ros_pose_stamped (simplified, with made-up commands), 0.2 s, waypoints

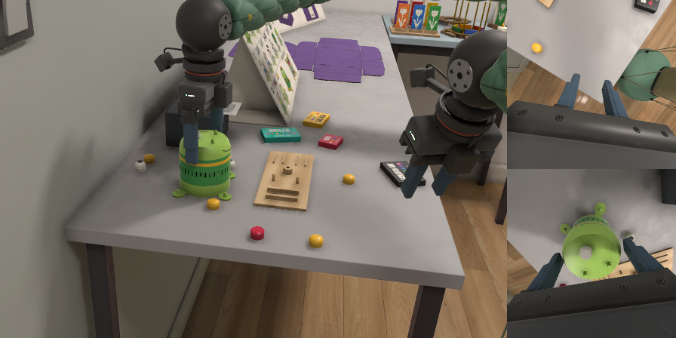R 896 -13 82, -1 0 -100, -35 -94 0, 99. L 579 192 116, 6 -37 -93, -98 -18 1, 38. Camera 863 858 474, -6 -89 -45, -100 4 4
right_pose: {position: {x: 0.8960, y: -0.0134, z: 0.0816}, orientation: {x: -0.984, y: 0.177, z: 0.005, w: 0.000}}
right_gripper: {position: 0.0992}
left_pose: {position: {x: 0.5787, y: 0.1921, z: 0.1161}, orientation: {x: 0.754, y: -0.629, z: 0.144, w: 0.125}}
left_gripper: {position: 0.0377}

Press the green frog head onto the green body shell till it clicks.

right_pose: {position: {x: 0.8955, y: -0.0136, z: 0.0819}, orientation: {x: -0.984, y: 0.177, z: 0.005, w: 0.001}}
left_pose: {position: {x: 0.5777, y: 0.1920, z: 0.1173}, orientation: {x: 0.753, y: -0.629, z: 0.144, w: 0.124}}
